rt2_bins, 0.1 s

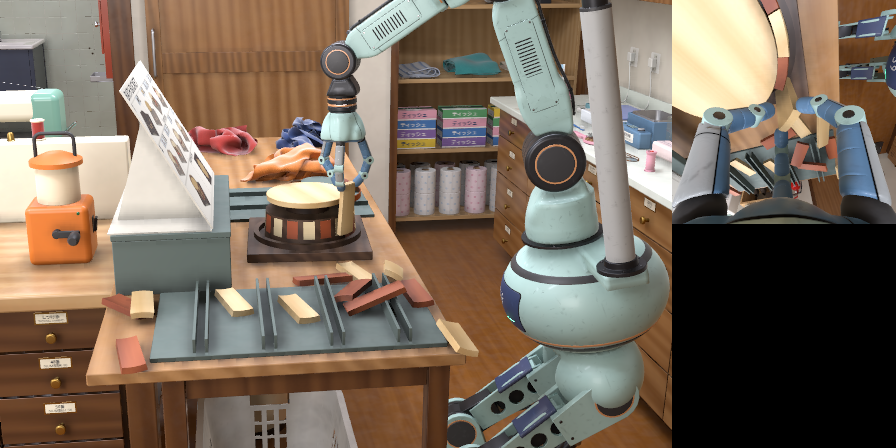R 376 -65 156, -3 2 -100, -75 67 4, 32, tips 0 -20 143, 24 10 145, -24 10 145. Base. Camera 464 1737 633, -4 -95 -30, -100 4 0

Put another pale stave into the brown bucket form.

0 128 128 127 128 128 128 224 128 128 128 128 128 128 128 128 128 128 128 128
